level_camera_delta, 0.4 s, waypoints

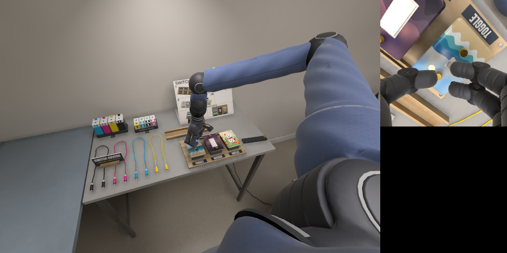R 30 676 600, -2 100 7, -55 4 -84, 15, tips 0 -20 159, 15 18 160, -15 18 160. Base. Head -32 43. Camera 1634, 0 69 73, 100 0 0

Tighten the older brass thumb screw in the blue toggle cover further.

R503500490502412494499t500500500i500501500m500500500
